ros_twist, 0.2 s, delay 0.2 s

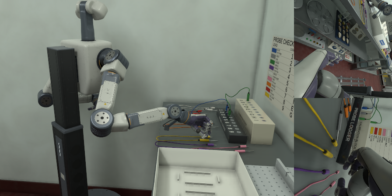R 293 -648 51, 19 -80 -57, 97 24 0, 11, tips 17 29 106, 18 65 108, 7 43 74, -10 40 66, -21 39 60. L 98 27 15, -83 -56 -3, -51 73 46, 96, tips 15 12 123, 21 -106 124, 4 -106 125, -13 -107 122, -28 -104 102. Base. Camera -656 -1246 591, 64 70 -31, 74 -67 1

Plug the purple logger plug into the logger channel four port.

right_twist: {linear: {x: 0.002, y: -0.030, z: -0.044}, angular: {x: 0.00, y: 0.00, z: -0.04}}
right_gripper: {position: 0.013}
right_thumb: {thumb_x: -0.003, thumb_y: -0.008, thumb_z: -0.002}
right_index: {index_x: 0.000, index_y: 0.005, index_z: 0.000}
right_middle: {middle_x: 0.000, middle_y: 0.000, middle_z: 0.000}
right_ring: {ring_x: 0.000, ring_y: 0.000, ring_z: 0.000}
right_little: {little_x: 0.000, little_y: 0.000, little_z: 0.000}
left_twist: {linear: {x: 0.000, y: 0.000, z: 0.000}, angular: {x: 0.00, y: 0.00, z: 0.00}}
left_gripper: {position: 0.096}
left_thumb: {thumb_x: 0.000, thumb_y: 0.000, thumb_z: 0.000}
left_index: {index_x: 0.000, index_y: 0.000, index_z: 0.000}
left_middle: {middle_x: 0.000, middle_y: 0.000, middle_z: 0.000}
left_ring: {ring_x: 0.000, ring_y: 0.000, ring_z: 0.000}
left_little: {little_x: 0.000, little_y: 0.000, little_z: 0.000}
cmd_vel: {linear: {x: 0.000, y: 0.000}, angular: {z: 0.00}}
